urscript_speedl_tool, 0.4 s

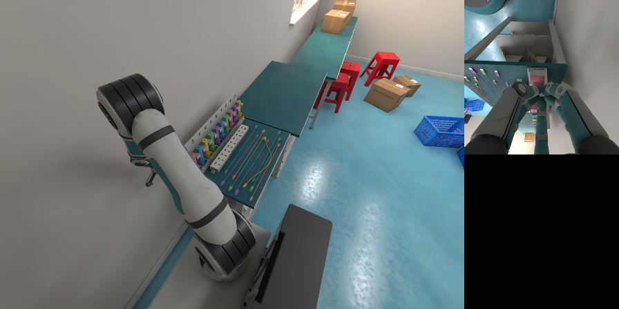R -306 801 576, 18 91 37, -22 -33 92, 9, tips 0 -13 147, 11 -4 146, 7 10 146, -7 10 146, -11 -4 147. Base. Head -62 50. Camera 993, 0 76 65, 100 0 0

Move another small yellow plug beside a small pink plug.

speedl(in_tool([0.164, 0.057, 0.116, 0.08, 0.04, 0.08]), a=5)
rq_move(243)
set_thumb([0.000, 0.000, 0.000])
set_index([0.000, 0.000, 0.000])
set_middle([0.000, 0.000, 0.000])
set_ring([0.000, 0.000, 0.000])
set_little([0.000, 0.000, 0.000])
set_base([0.000, 0.000, 0.000])
set_head([0.00, 0.00])
